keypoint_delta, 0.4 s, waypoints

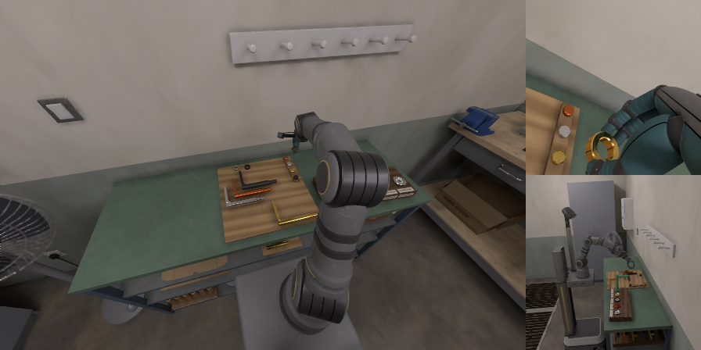R 140 480 599, -3 100 2, 21 -1 98, 25, tips 12 19 104, 18 57 105, 3 56 105. Base. Camera 688, 0 73 68, 100 0 0

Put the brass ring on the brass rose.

R652470465506499513500500484t501516496i499489497m500495498 B500500500
